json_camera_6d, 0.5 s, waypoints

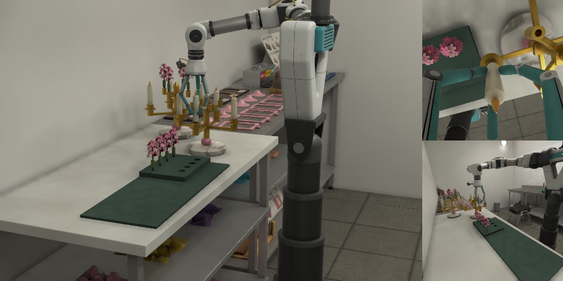R -57 -109 2464, -1 95 30, 93 -11 36, 17, tips 0 -15 199, 14 9 199, -12 6 200. Base. Camera 728, 0 -97 -26
{"arm": {"position": [-0.057, -0.109, 2.464], "rotation": [-0.374, -0.285, 0.882, 0.927, -0.107, 0.359], "gripper": 0.017, "thumb": [0.000, -0.015, 0.199], "index": [0.014, 0.009, 0.199], "middle": [-0.012, 0.006, 0.200]}, "base": [0.000, 0.000, 0.000]}

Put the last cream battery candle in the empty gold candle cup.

{"arm": {"position": [-0.057, -0.087, 2.469], "rotation": [-0.374, -0.285, 0.882, 0.927, -0.108, 0.358], "gripper": 0.003, "thumb": [0.000, -0.008, 0.197], "index": [0.006, 0.003, 0.196], "middle": [-0.002, 0.000, 0.196]}, "base": [0.000, 0.000, 0.000]}
